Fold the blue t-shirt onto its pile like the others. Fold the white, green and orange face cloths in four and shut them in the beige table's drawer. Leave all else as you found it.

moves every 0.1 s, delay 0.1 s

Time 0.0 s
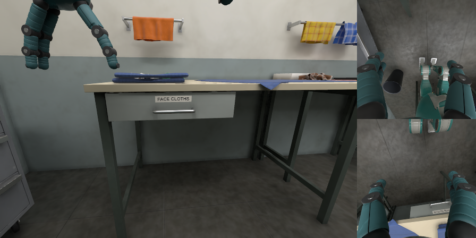C516 R534474292501600500400501506126t500425646i512574647m488574647e606430288 L452490323499600500600501494126t500575645i512426647m488426647e386444291 E503516

hold
R500499500 L500498500
R500495500e499501503 L500495500e500500501
R500490499e498500504 L500490500e501499502
R500486499e498495503 L500486500e501495501
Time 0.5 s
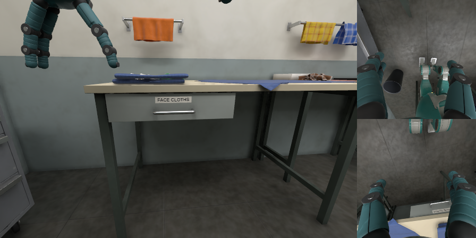C516 R534474292501600500400501506126t500425646i512574647m488574647e606432289 L452490323499600500600501494126t500575645i512426647m488426647e386446291 E503516

R500482500e497491502 L500482500e501490501
R500478500e497488502 L500477500501500500500e502487500
R500475500501500500500e497486501 L500474499e502486501
R500476500e497484500 L500476500e503484500
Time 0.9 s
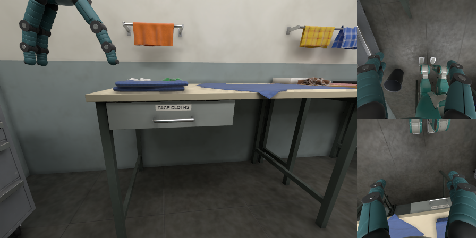C516 R534473291501600500400501506126t500425646i512574647m488574647e605436290 L451488322499600501600501494126t500575645i512426647m488426647e387449291 E503516

R500479500e498484499 L500480500e502484500
R500479500e498484499 L500479500e502484500
R500480500e498483499 L500479500e502483500
R500480500e499483499 L500480500e502482499
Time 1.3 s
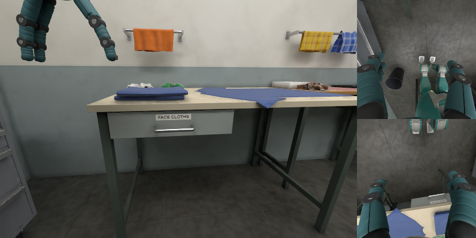C516 R534471291501600501400501506126t500425646i512574647m488574647e604437289 L451487322499600501600501494126t500575645i512426647m488426647e388451290 E503516

R500479500e499481498 L500479500e502481499
R500476500e498480498 L500476500e502480499
R500477500e499480497 L500477500e502480498
R500480500e499482497 L500480500e502482498
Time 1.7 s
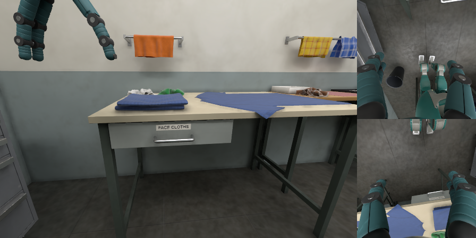C516 R534471290501600501400501506126t500425646i512574647m488574647e603438287 L451487321499600501600501494126t500575645i512426647m488426647e388452289 E503516

R500483500e499484498 L500483500e501484498
R500481500e499481497 L500480500501500500500e501481497
R500478499501500500500e499478495 L501477500e501478497
R500479499e499480496 L501479500e502480497
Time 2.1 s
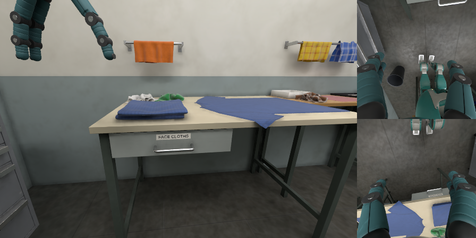C516 R533471289501600501400501506126t500425646i512574647m488574647e603439284 L451487320499600502600501494126t500575645i512426647m488426647e389453287 E503516

R500479500e499480495 L500479499e502480496
R500477500e499477493 L500476500e502476495
R500480499e499479493 L500480500e502479495
R500480499e499480493 L500480499501500500500e502480494
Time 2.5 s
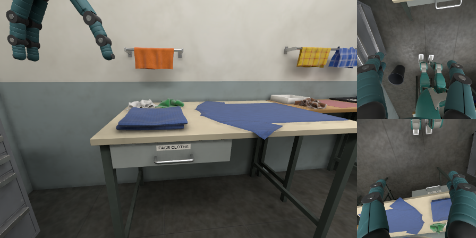C516 R533472287501600502400501506126t500425646i512574647m488574647e603440281 L451487318499600501600501494126t500575645i512426647m488426647e390453284 E503516

R500479500501500500500e499478491 L500478500e502477492
R500481500e500478489 L500481500e503477492
R500482500e499480489 L500482500e504479492
R500483500e498482488 L500483500e505480491
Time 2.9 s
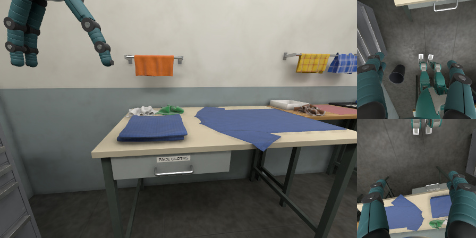C516 R533475286501600503400501506126t500425646i512574647m488574647e602442275 L451490317499600502600501494126t500575645i512426647m488426647e391456279 E503516

R500484500e498483486 L500485500e506480489
R500488501499500500500e498485484 L500490500499500500500e507482488
R500495502e497493489 L500496501e506490492
R500500502499500500500e498502497 L500501502499500500500
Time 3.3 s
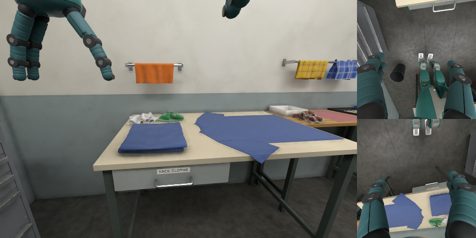C516 R533481285501600502400501506126t500425646i512574647m488574647e601448269 L451497316499600501600501494126t500575645i512426647m488426647e393460274 E503516

R500503502498500500500 L500504502498500500500
L500499501
R500497500
hold
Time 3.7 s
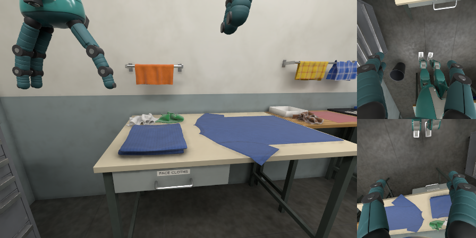C516 R533483286501600499400501506126t500425646i512574647m488574647e600450268 L451499317499600499600501494126t500575645i512426647m488426647e395460273 E503516

hold
hold
B501498500
B502496501
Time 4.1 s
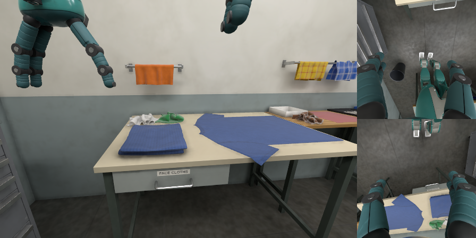C516 R533483286501600500400501506126t500425646i512574647m488574647e600449268 L451499316499600499600501494126t500575645i512426647m488426647e394460274 E503516

B504494501
B505491501
B506489501
B507487502
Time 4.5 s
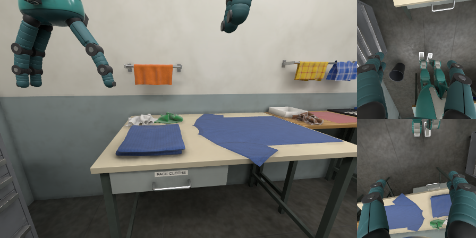C516 R533483286501600500400501506126t500425646i512574647m488574647e600449268 L451499316499600499600501494126t500575645i512426647m488426647e394460273 E503516

L501499500 B508486502
B508484502
B510481502
B511479503
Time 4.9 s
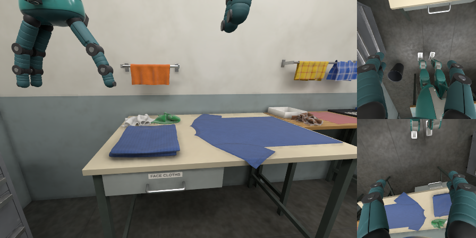C516 R533483286501600500400501506126t500425646i512574647m488574647e600449268 L451499317499600499600501494126t500575645i512426647m488426647e394460273 E503516

B512478503
B513476503
B514475504
B515473504
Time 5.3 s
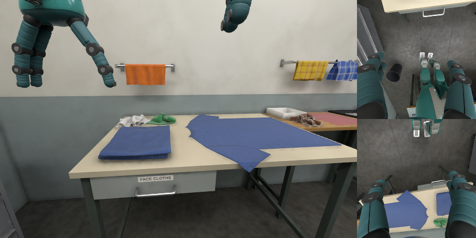C516 R533483286501600500400501506126t500425646i512574647m488574647e599449267 L451499317499600500600501494126t500575645i512426647m488426647e393460273 E503516

B516471504
B516470504
B517469504
B518467504
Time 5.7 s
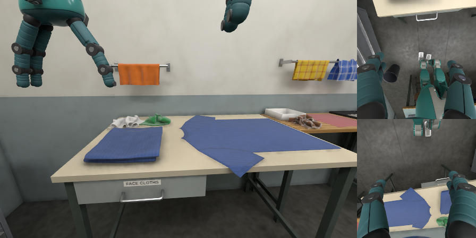C516 R533483286501600500400501506126t500425646i512574647m488574647e599449267 L451499317499600500600501494126t500575645i512426647m488426647e393460273 E503516

B518466505
B519465505
B520464505
B520463505
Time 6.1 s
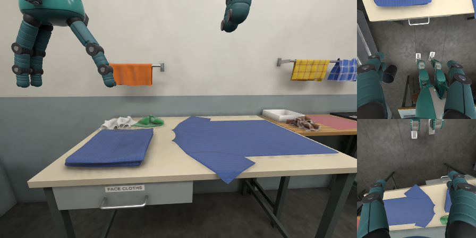C516 R533482286501600500400501506126t500425646i512574647m488574647e598449267 L451499317499600500600501494126t500575645i512426647m488426647e393460273 E503516

R500500500 B520463505
B521462505
B521461505
B521461506
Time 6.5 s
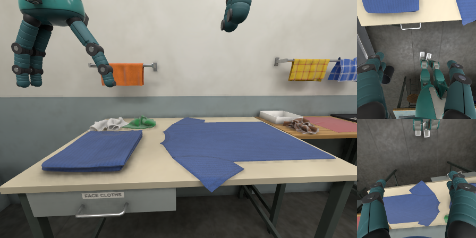C516 R533482286501600500400501506126t500425646i512574647m488574647e598449267 L451499317499600500600501494126t500575645i512426647m488426647e393460273 E503516

B522461506
B522460505
B522460505
B522460506
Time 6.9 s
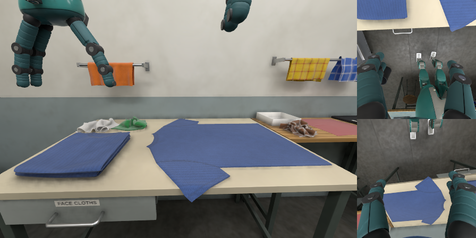C516 R533482286501600500400501506126t500425646i512574647m488574647e598449267 L451499317499600500600501494126t500575645i512426647m488426647e392460273 E503516

B521460506
B521461505
B521461505
B521462505
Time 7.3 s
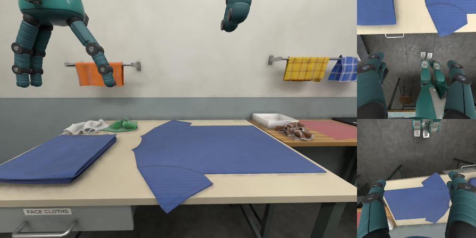C516 R533482286501600500400501506126t500425646i512574647m488574647e598449267 L451499316499600500600501494126t500575645i512426647m488426647e392460273 E503516

B521462505
B520463505
B520464505
B519465505
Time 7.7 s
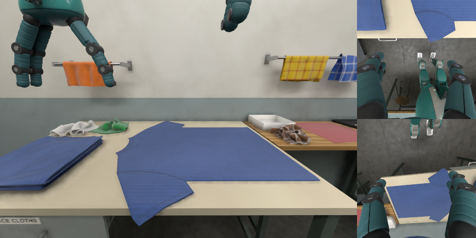C516 R533483286501600500400501506126t500425646i512574647m488574647e598449267 L451499317499600500600501494126t500575645i512426647m488426647e393460273 E503516

B519466505
B518467505
B517468504
B517469504
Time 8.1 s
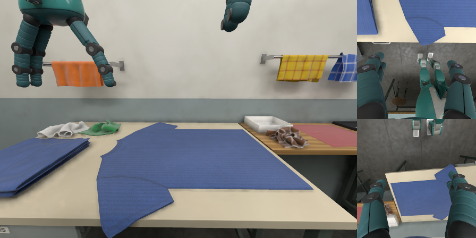C516 R533482286501600500400501506126t500425646i512574647m488574647e599449267 L451499317499600500600501494126t500575645i512426647m488426647e393460273 E503516

B516471504
B515472504
B514474503
B513475503
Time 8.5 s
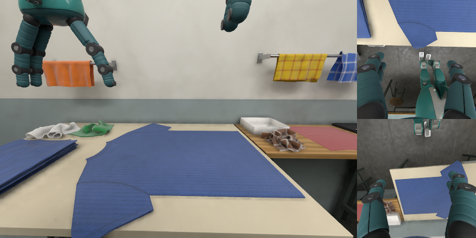C516 R533482286501600500400501506126t500425646i512574647m488574647e599449267 L451499317499600500600501494126t500575645i512426647m488426647e393460273 E503516

B512477503
B512479503
B511481503
B509483503
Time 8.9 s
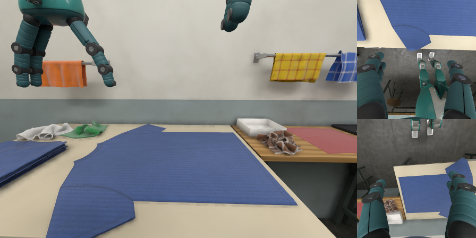C516 R533482286501600500400501506126t500425646i512574647m488574647e599449267 L451499316499600500600501494126t500575645i512426647m488426647e393460273 E503516

B508485502
B507487501
B506489501
B505491502
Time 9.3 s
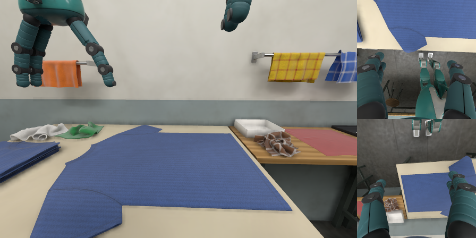C516 R533482286501600500400501506126t500425646i512574647m488574647e600449268 L451499316499600500600501494126t500575645i512426647m488426647e394460273 E503516

B504493501
B503495501
B501497500
hold
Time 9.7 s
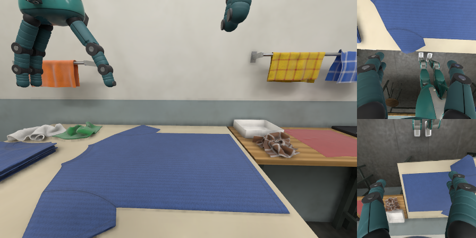C516 R533482286501600500400501506126t500425646i512574647m488574647e600449268 L451499316499600500600501494126t500575645i512426647m488426647e394460274 E503516

hold
hold
hold
hold
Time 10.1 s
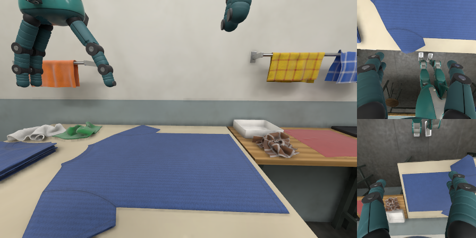C516 R533482286501600500400501506126t500425646i512574647m488574647e601449268 L451499316499600500600501494126t500575645i512426647m488426647e395460274 E503516

hold
hold
E500501
E498514
E494538
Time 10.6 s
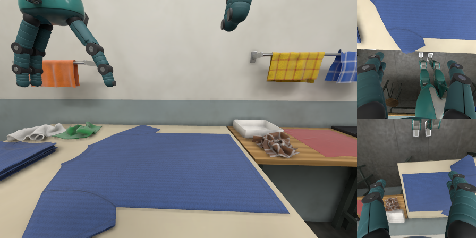C516 R533482286501600500400501506126t500425646i512574647m488574647e600449268 L451498316499600500600501494126t500575645i512426647m488426647e395460274 E503516

E490563
E488572
E490559
hold
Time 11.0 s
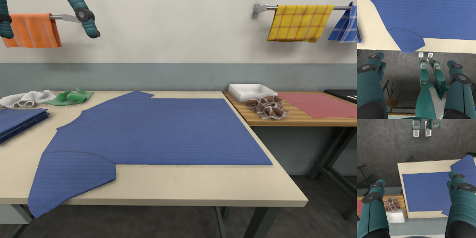C531 R531476288501600500400501502126t500425646i512574647m488574647e599443274 L447493316499600500600501498126t500575645i512426647m488426647e393454271 E501531

hold
hold
hold
hold
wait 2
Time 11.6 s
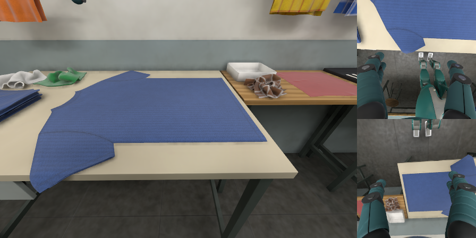C535 R530475290501600500400501500126t500425646i512574647m488574647e598441276 L446491316499600500600501500126t500575645i512426647m488426647e392452270 E500535

R502505502t500502501i500498501m500498501 L500504499t500497501i500502501m500502501
R503512505t500507503i500494502m500494502e506500497 L499509498t500492503i500506502m500506502e496499497
R505519509t500504501i500498501m500498501e508499495 L498515498t500496501i500502501m500502501
R507522511t500510503i500492502m500492502e509500494 L498517497t500490503i500508502m500508502
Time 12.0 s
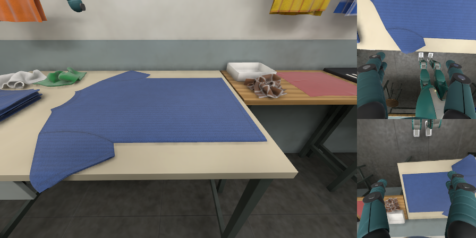C535 R531478291501600500400501501125t500429647i512571648m488571648e599442275 L446493315499600500600501500125t500571647i512429648m488429648e391452269 E500535

R507524511t500499498i500500499m500500499e509506496 L497520496t500501498i500500499m500500499
R507525511t500500498i500499499m500499499 L497520496t500500498i500501499m500501499
R507525512i500500498m500500498 L498520496t500501497i500500498m500500498
R508524512t500502499i500495499m500495499 L498519496t500498499i500506499m500506499
